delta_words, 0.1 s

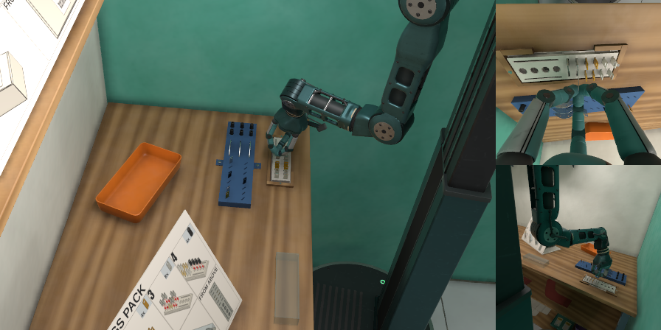R 162 1231 1320, -27 96 -8, -53 -22 -82, 0, tips 0 -7 153, 7 4 153, -5 3 152. Base. Camera 1292, 4 70 71, 100 -6 0

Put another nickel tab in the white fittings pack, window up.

R down 13 tipaway 0t500506497i493494496m504498498 B500500500
